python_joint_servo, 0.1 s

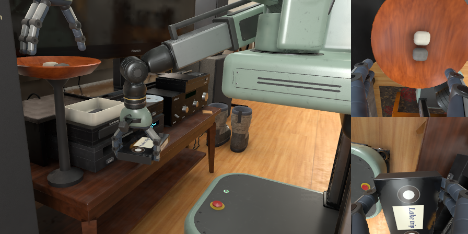R joints -49 70 150 -6 -73 39, 414 214 66, 3 -10 -99, 98 21 0, 97, tips 0 -59 146, 12 55 147, -12 55 147. L joints 23 102 97 0 -102 67, 526 368 365, 0 0 -100, 0 -100 0, 126, tips 0 75 145, 12 -74 147, -12 -74 147. Torso joints 395. Camera -11 830 417, 42 -85 -30, -89 -46 4
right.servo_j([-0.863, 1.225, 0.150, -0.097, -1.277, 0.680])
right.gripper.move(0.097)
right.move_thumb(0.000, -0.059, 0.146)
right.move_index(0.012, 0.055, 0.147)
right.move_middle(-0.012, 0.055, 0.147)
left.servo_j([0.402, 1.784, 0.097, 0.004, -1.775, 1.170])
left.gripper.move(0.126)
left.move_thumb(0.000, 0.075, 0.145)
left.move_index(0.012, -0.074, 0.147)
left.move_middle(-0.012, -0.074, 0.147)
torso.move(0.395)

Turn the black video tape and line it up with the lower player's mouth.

right.servo_j([-0.859, 1.218, 0.154, -0.100, -1.271, 0.678])
right.gripper.move(0.083)
right.move_thumb(0.000, -0.033, 0.146)
right.move_index(0.012, 0.033, 0.147)
right.move_middle(-0.012, 0.033, 0.147)
